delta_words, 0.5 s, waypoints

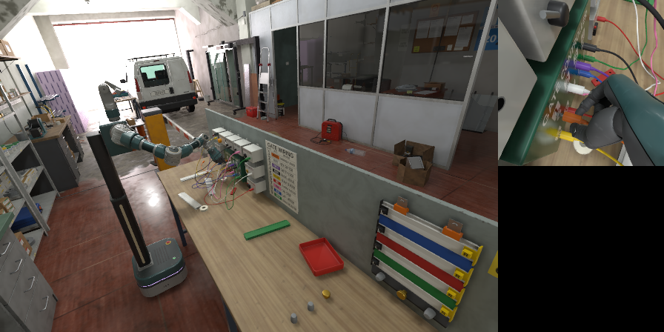R -268 733 1644, 35 83 42, 43 26 -86, 3, tips 15 34 124, 16 60 125, 7 45 64, -10 43 57, -22 41 52. Base. Camera 1763, -5 44 90, 99 11 0

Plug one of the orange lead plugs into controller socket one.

R right 5 away 3 tipaway 0 close 3t503518494i503482493m500500499r500500499l500501499 B500500500
